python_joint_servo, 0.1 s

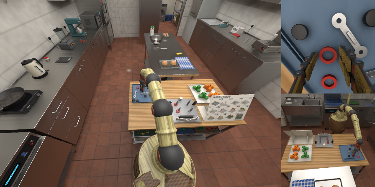R joints 16 64 15 46 0 54 -55, 798 -220 847, 1 0 -100, -63 78 0, 53. Torso joints 306. Base. Camera 51 157 1792, 57 -26 -78, -42 -91 0
arm.servo_j([0.280, 1.123, 0.257, 0.810, 0.002, 0.939, -0.957])
arm.gripper.move(0.053)
torso.move(0.306)
base.move(0.000, 0.000, 0.000)

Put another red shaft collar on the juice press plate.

arm.servo_j([0.281, 1.126, 0.254, 0.806, 0.003, 0.943, -0.958])
arm.gripper.move(0.013)
